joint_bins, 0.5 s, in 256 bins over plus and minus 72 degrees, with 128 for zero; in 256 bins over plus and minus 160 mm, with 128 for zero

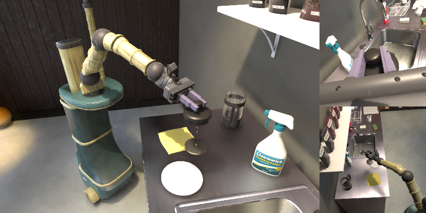R joints 11 41 14 72 47 -12 126, 857 -62 308, 96 -12 -26, -13 -99 0, 30. Torso joints 678. Camera 1159 -588 682, -57 63 -53, 75 66 -4

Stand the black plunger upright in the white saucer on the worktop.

150 141 150 131 101 115 137 0 128
